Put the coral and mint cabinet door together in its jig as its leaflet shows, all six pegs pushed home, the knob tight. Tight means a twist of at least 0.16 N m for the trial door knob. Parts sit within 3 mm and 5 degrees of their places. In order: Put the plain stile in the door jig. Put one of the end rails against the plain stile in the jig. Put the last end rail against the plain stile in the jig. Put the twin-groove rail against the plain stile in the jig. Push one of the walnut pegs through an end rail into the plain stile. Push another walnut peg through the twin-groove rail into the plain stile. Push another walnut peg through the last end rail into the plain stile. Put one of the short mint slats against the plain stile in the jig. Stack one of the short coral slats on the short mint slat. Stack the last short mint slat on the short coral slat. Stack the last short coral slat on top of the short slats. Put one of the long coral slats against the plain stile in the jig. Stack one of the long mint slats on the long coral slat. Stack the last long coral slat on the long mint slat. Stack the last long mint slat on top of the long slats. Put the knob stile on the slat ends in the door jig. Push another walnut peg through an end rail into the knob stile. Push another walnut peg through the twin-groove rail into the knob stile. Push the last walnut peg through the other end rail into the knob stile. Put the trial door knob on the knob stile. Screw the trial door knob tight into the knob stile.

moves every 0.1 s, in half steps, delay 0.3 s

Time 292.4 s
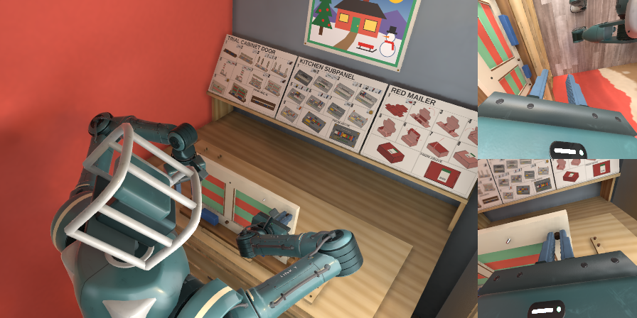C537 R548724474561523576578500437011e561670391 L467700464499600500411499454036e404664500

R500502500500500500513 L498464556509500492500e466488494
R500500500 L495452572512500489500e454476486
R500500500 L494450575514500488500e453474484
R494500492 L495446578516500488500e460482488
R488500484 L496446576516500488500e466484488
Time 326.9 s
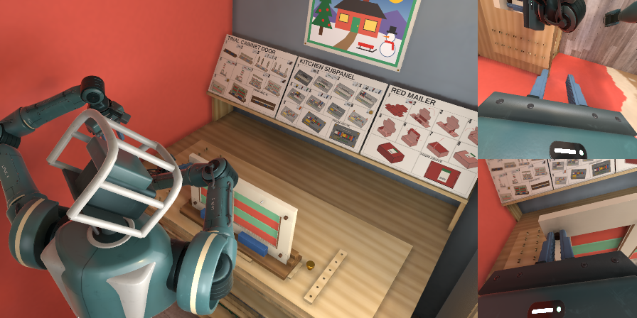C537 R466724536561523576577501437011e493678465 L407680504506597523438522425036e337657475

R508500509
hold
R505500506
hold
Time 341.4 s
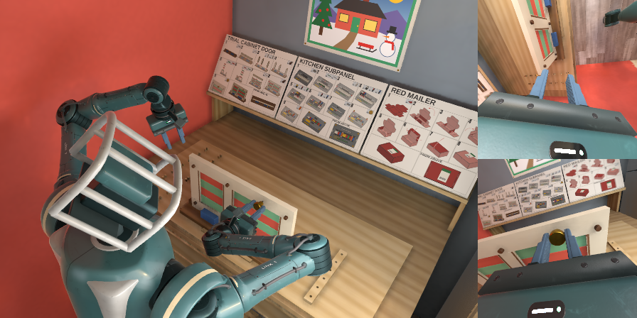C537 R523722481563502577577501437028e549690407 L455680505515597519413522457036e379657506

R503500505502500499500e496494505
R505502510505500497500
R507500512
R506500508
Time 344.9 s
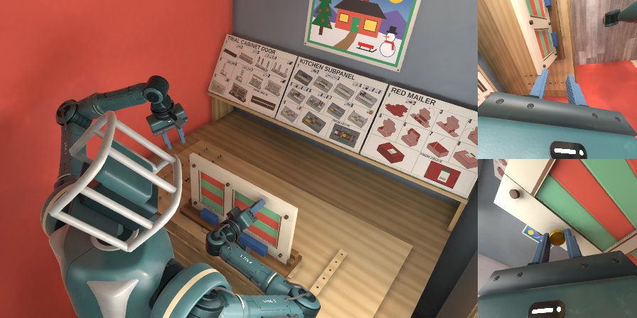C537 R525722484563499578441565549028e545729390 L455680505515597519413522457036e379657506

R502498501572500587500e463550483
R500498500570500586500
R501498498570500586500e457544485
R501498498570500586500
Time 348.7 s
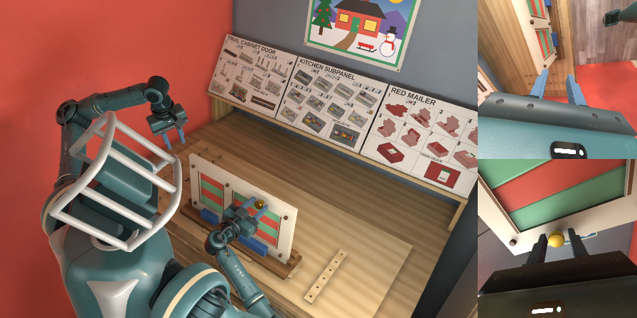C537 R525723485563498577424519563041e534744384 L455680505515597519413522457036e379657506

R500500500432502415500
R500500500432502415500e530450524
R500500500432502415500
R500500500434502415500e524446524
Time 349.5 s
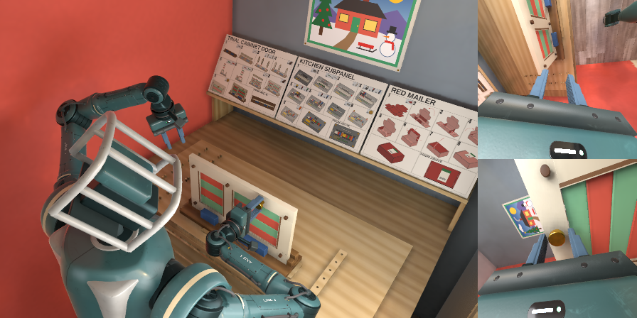C537 R526723485563498577521597486041e547723393 L455680505515597519413522457036e379657506

R500500500432502415500e510438528
R500500500432500415500
R500500500432502415500
R500500500432502415500e496432532
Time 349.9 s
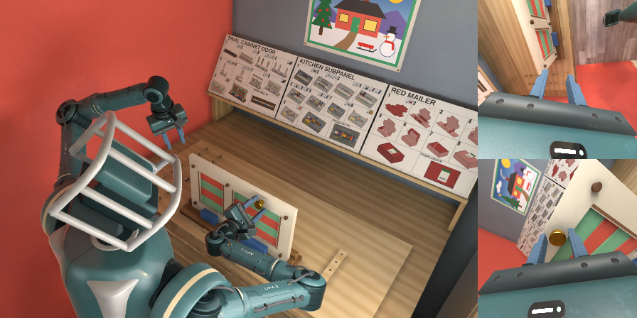C537 R526722485563498578569549446041e550710398 L455680505515597519413522457036e379657506

R500500500432502415500
R500500500432502415500
R500502500432502415500
R500500500432502415500
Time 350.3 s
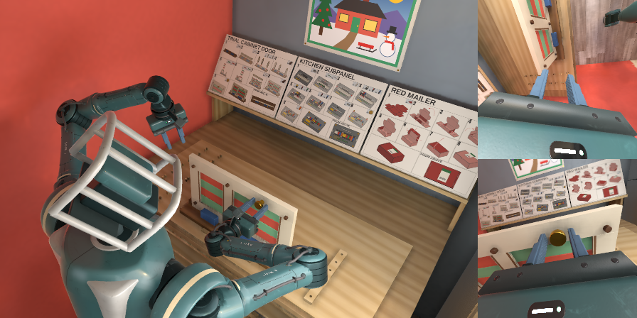C537 R526722485563498577576480438041e550696405 L455680505515597519413522457036e379657506

R500500500432502415500e471428535
R500500500430500414500
R500500500430502414500
R501502498433502417500
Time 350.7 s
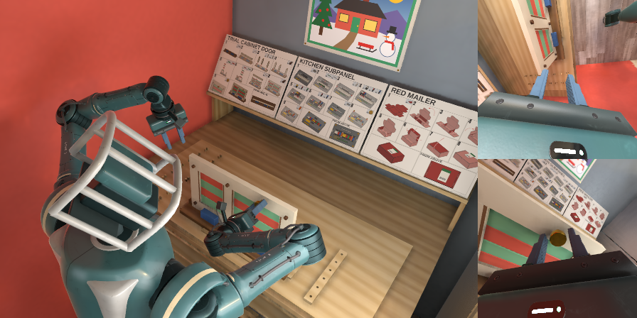C537 R526722485563498578533410471041e545682412 L455680505515597519413522457036e379657506

R501502498444502431500
R500500500456500445500
R500500500476500470500
hold
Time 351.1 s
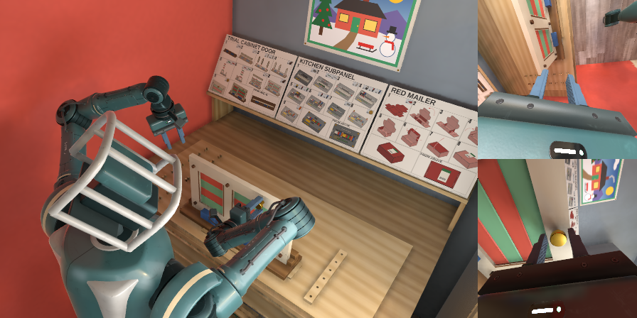C537 R526722484563498577482402512041e536668419 L455680505515597519413522457036e379657506

hold
R500500500500500500460
hold
hold
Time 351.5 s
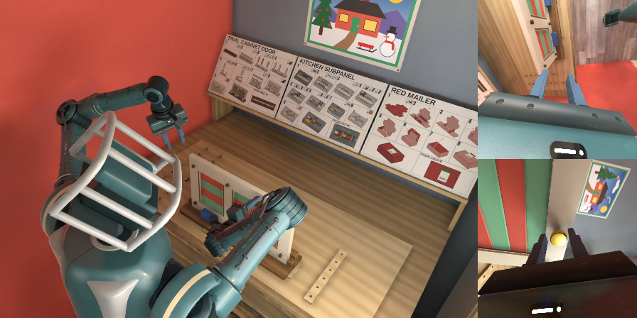C537 R526722484563498578470407522041e534665420 L455680505515597519413522457036e379657506

hold
hold
hold
R500502500516500524500
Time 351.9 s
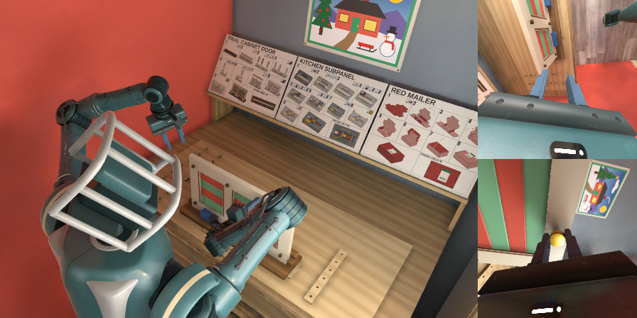C537 R526722484563498578469408522028e533665420 L455680505515597519413522457036e379657506

R500502500536500548500
R499502502553498568500
R499502502563498582500
R499502502570500588500
R499502502571500590500
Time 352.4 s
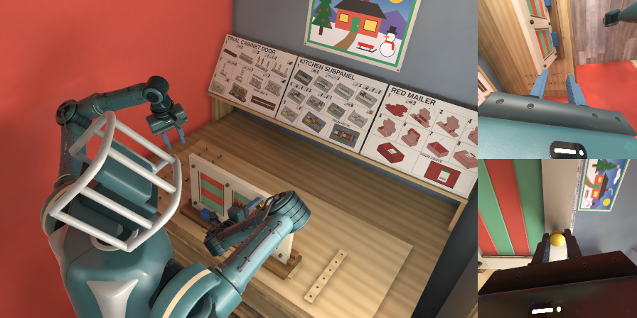C537 R526722484563498578491401505028e539671417 L455680505515597519413522457036e379657506

R501502502569498590500
R501502502571498590500
R499502502571500590500e521570467
R500500500570500588500
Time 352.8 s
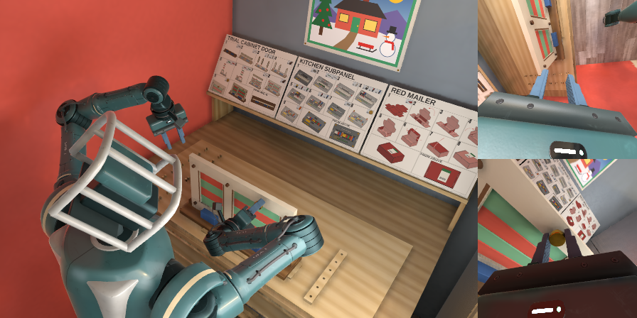C537 R526722484563498577549424458028e548686409 L455680504515597519413522457036e379657506

R499500502571500588500
R501500502571500588500e502568471
R501500502570500588500
R500500500571500590500
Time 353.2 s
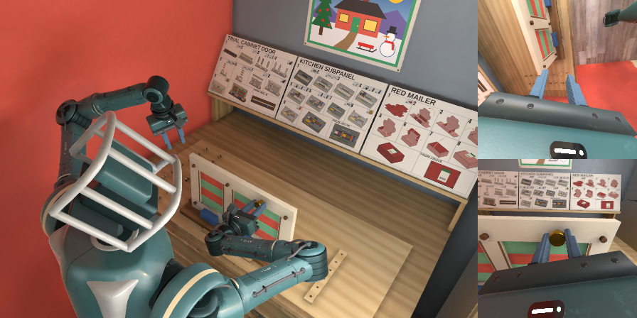C537 R526722485563499578578496437028e551701402 L455680505515597519413522457036e379657506

R500500500570500588500e489562474
R500500500570500588500
R499500502570500588500e484556476
R499500502571498588500
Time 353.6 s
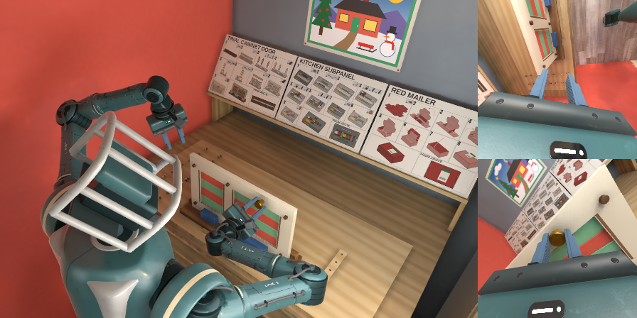C537 R526722485563498578549578462028e550715396 L455680505515597519413522457036e379657506

R499500502571498588500e478554477
R500500500570498588500
R500500500570498588500e473552479
R500500500570498588500
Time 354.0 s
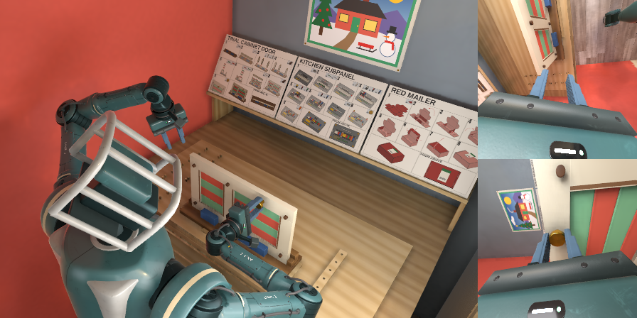C537 R526723485563498578497600505028e545727391 L455680505515597519413522457036e379657506

R499500502570498588500e466548481
R499500502570498588500
R500500500570498586500e458546481
R500500500570500586500
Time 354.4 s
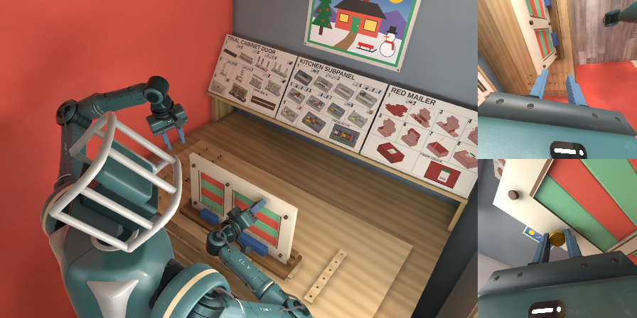C537 R526723485563498578440563550028e539738386 L455680505515597519413522457036e379657506

R500500500570498588500e454542486
R500500500570498588500
R500500500568498585500e446538486
R500500500568500585500e443534489
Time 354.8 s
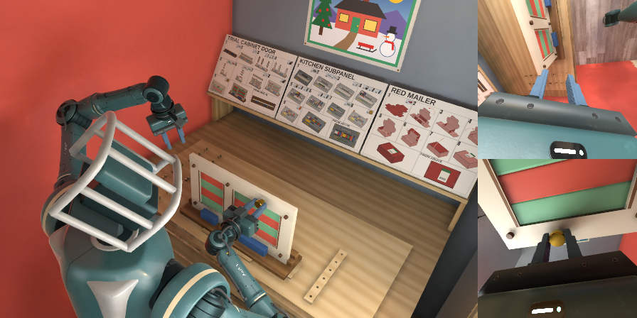C537 R526723485563498578425475561028e529748383 L455680505515597519413522457036e379657506

R502500501570500586500
R502500501569500583500e436530491
R500500500560500572500
R500500500546500556513
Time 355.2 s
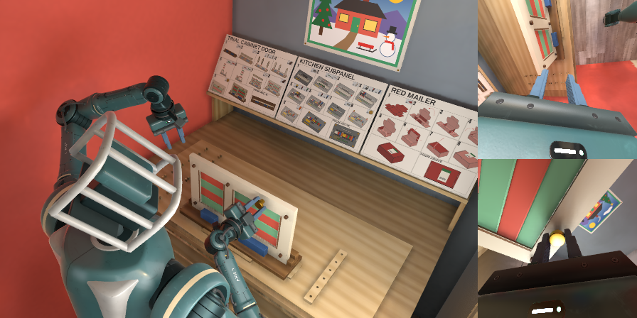C537 R525723485563499578456417535028e516756380 L455680505515597519413522457036e379657506

R502500501528500531500
R502500501510500509500
hold
hold
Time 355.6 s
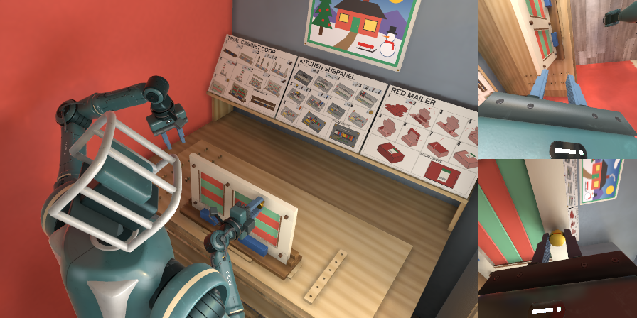C537 R525723485563499577502400497034e506760379 L455680505515597519413522457036e379657506

hold
hold
R498500499
R498500499497500497500
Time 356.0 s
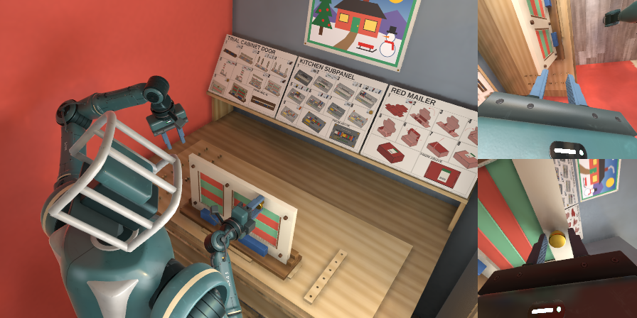C537 R525723485563498577503400495041e506760379 L455680505515597519413522457036e379657506

R498500499483500480500e524492503
R500500500467500459500
R499498502450500437500e554478508
R498500501440502423500
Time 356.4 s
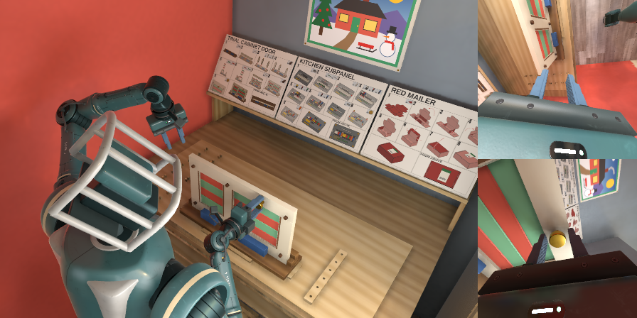C537 R525723485563499577497400501041e508760379 L455680505515597519413522457036e379657506

R500500500433502417500e563468513
R500500500433502417500
R500500500433502417500e559462514
R500500500433502417500
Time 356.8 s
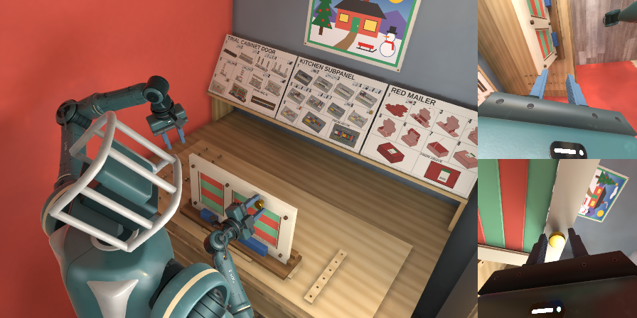C537 R525723485563498577443431545041e520754381 L455680505515597519413522457036e379657506

R500500500431502417500e552456516
R500500500433502417500
R500500500433502417500e545454518
R500500500433502419500
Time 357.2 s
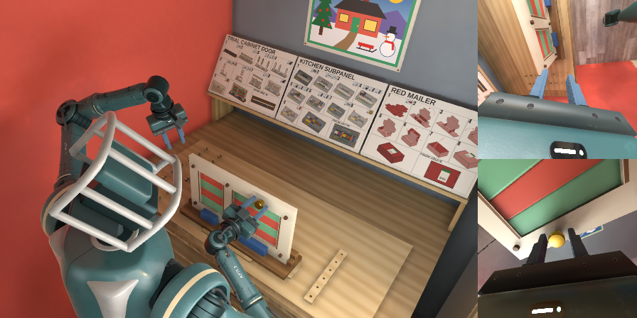C537 R525723485563498577423504563041e531746384 L455680505515597519413522457036e379657506

R500498500433502417500
R500500500432500415500e534452519
R500502500433500417500
R500500500433502417500e529446523
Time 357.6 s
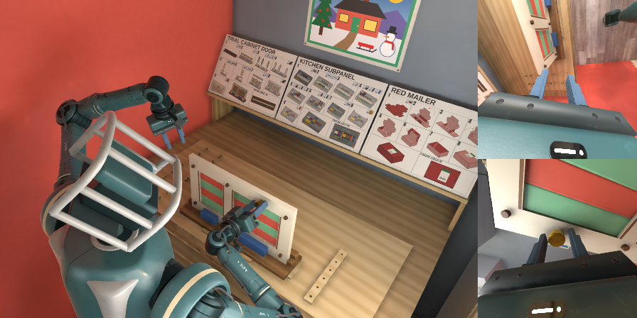C537 R525723485563498577443567548041e540737387 L455680505515597519413522457036e379657506

R500500500433502417500
R500500500432502415500
R500502500433502417500e520446525
R500500500435502418500
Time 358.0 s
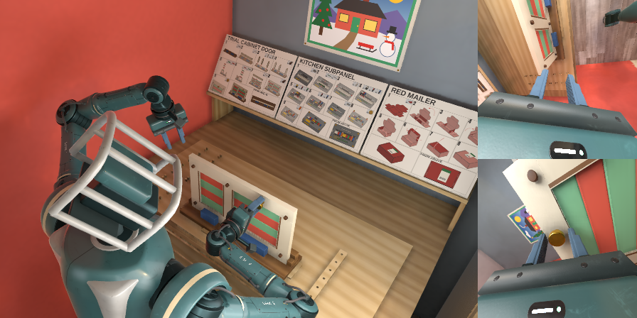C537 R526722485563498578498600504041e546725392 L455680505515597519413522457036e379657506

R500498500434502415500
R498500499433500417500e508440528
R500500500433500417500
R500500500434502415500
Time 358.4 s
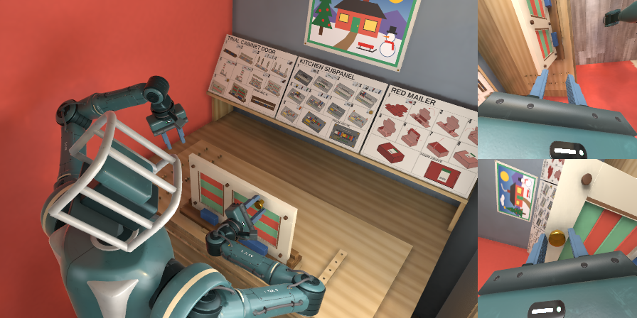C537 R526722485563498577559566453041e550714397 L455680505515597519413522457036e379657506

R500502500432502415500e496436532
R500500500433502417500
R500500500433502417500
R500502500433502417500
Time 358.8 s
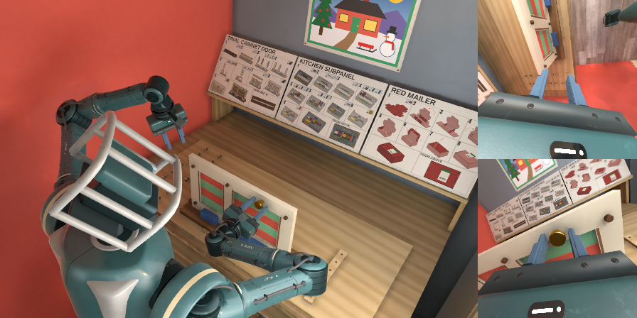C537 R526723485563498578578501437041e551701403 L455680505515597519413522457036e379657506

R500500500433502417500e479428533 Le500500500
R501500498434502415500
R500500500432500415500
R500500500431500417500
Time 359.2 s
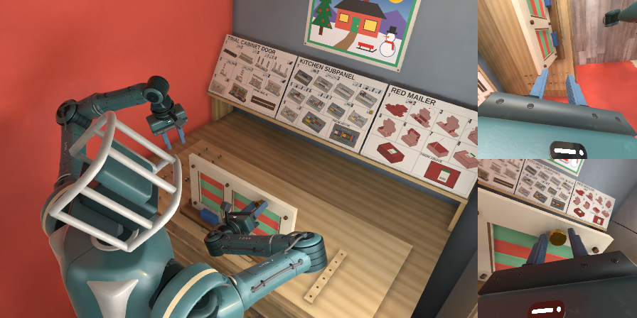C537 R526722485563498577549423458041e548686410 L455680505515597519413522457036e379657506

R501500498433502417500
R501502498435502418500
R502502501444502429500
R502500501457502447500
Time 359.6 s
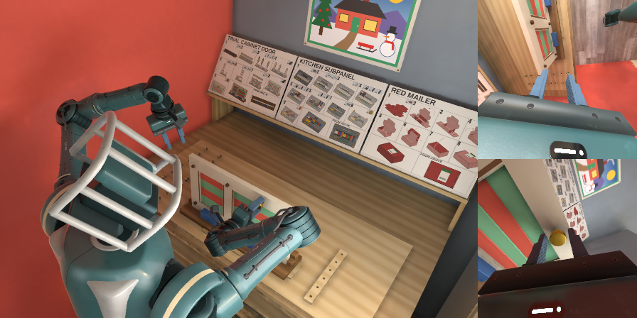C537 R526722484563498578491401505041e540672417 L455680505515597519413522457036e379657506

R500500500475502472500
hold
R500500500498500499500
R500500500500500500460
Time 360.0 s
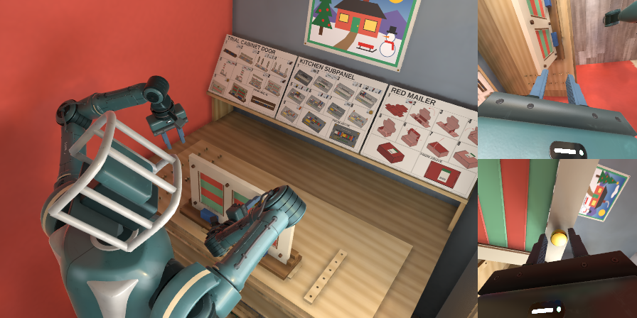C537 R526722484563498577461413530041e532664421 L455680505515597519413522457036e379657506

hold
hold
hold
hold
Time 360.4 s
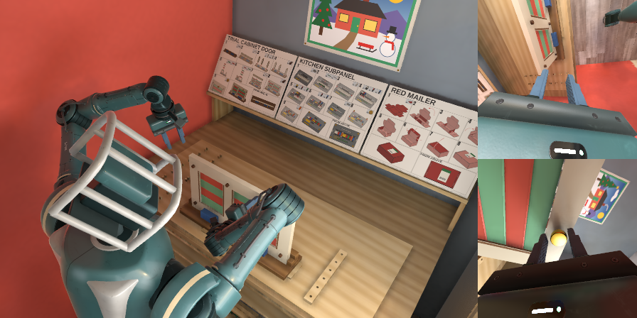C537 R526722485563498577460414531031e532664421 L455680505515597519413522457036e379657506

hold
hold
hold
R502504499516500524500
R502504501536498546500
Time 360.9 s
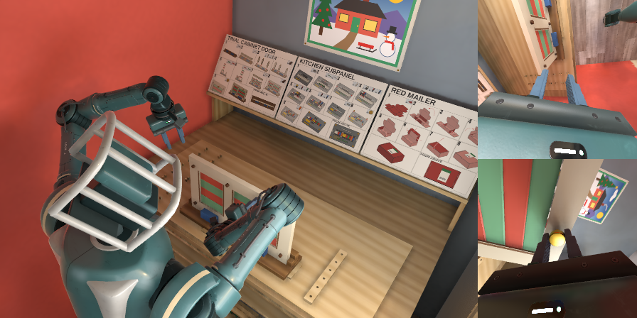C537 R526722485563498577460414530028e532663421 L455680505515597519413522457036e379657506

R502504501553498568500
R502502501563500582500
R502502501569500590500
R501502502569498590500
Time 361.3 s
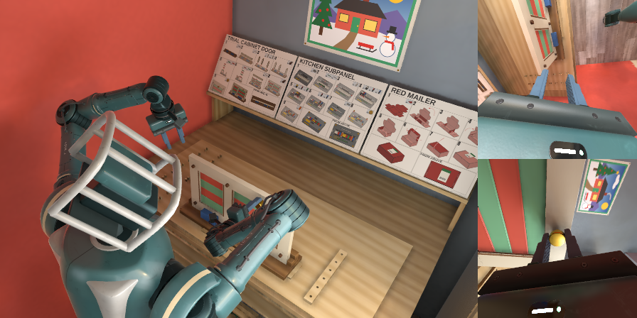C537 R526722485563498578494400502028e538669418 L455680504515597519413522457036e379657506

R499502502570498588500
R499502502571500590500
R499500502571500590500e522572467
R501500502571500590500
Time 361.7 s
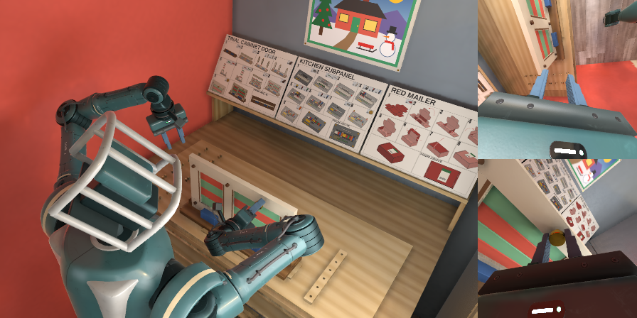C537 R526722485563498578553428456028e547684410 L455680504515597519413522457036e379657506

R501500502571500588500
R502500501571502588500e502570473
R501500502570502588500
R501500502570500588500
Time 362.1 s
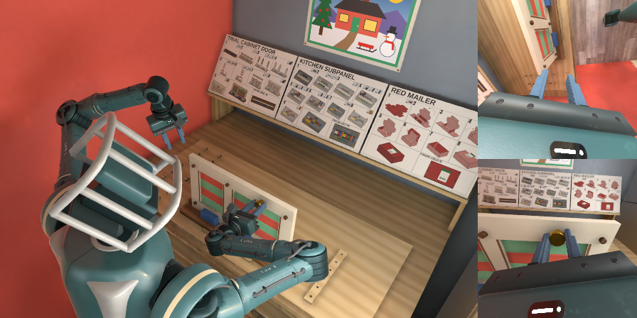C537 R526722485562499578578493438028e551699403 L455680504515597519413522457036e379657506

R500500500571500588500e491564474
R500500500570500588500
R499500502570500588500
R499500502570500588500e482556478
